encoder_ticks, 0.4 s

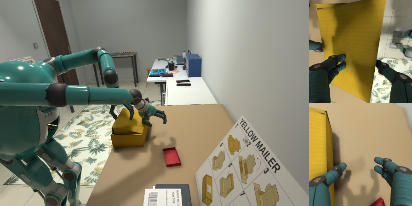R joints 103 28 -96 42 121 -42 26, 725 -10 877, 37 43 -82, 93 -10 36, 66, tips 0 -42 145, 12 40 147, -12 40 147. L joints 115 35 -96 83 96 -69 70, 539 6 905, 15 -1 -99, -99 2 -15, 67, tips 0 42 146, 12 -42 147, -12 -42 146. Torso joints 448. Base. Camera 800 -854 1357, -9 91 -39, 100 7 -7
3220,2366,954,2522,3426,1575,2341,66,0,-42,145,12,40,147,-12,40,147,3352,2448,958,2998,3145,1264,2845,67,0,42,146,12,-42,147,-12,-42,146,448,0,0,2048

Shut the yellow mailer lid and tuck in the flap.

3217,2365,953,2523,3425,1580,2342,67,0,-43,146,12,41,146,-12,41,146,3367,2469,952,3066,3153,1265,2890,53,0,37,145,12,-36,146,-12,-36,146,449,0,0,2048
